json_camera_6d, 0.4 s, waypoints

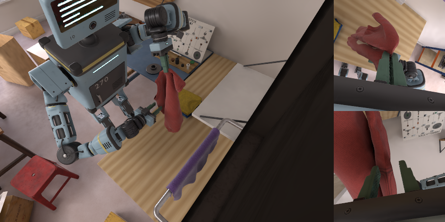R -55 -24 1018, 60 -55 58, -80 -47 38, 36. L -2 -184 810, 19 86 48, -44 51 -74, 3. Base. Camera 1854, -4 -58 -81
{"right": {"position": [-0.055, -0.024, 1.018], "rotation": [-0.070, 0.691, 0.719, -0.795, -0.474, 0.378], "gripper": 0.036}, "left": {"position": [-0.002, -0.184, 0.810], "rotation": [0.876, 0.071, -0.477, -0.443, 0.509, -0.738], "gripper": 0.003}, "base": [0.000, 0.000, 0.000]}

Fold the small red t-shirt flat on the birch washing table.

{"right": {"position": [-0.045, -0.031, 1.027], "rotation": [-0.071, 0.692, 0.719, -0.794, -0.475, 0.380], "gripper": 0.036}, "left": {"position": [-0.002, -0.184, 0.810], "rotation": [0.876, 0.073, -0.477, -0.444, 0.509, -0.737], "gripper": 0.001}, "base": [0.000, 0.000, 0.000]}
